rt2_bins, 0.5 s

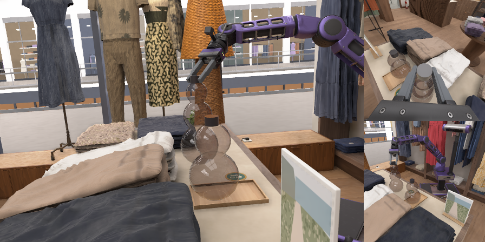R 558 477 318, 0 82 -58, 100 0 -1, 37. Camera -57 1247 401, 65 -73 -22, -75 -65 -6

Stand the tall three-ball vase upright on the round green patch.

0 67 123 128 129 127 134 167
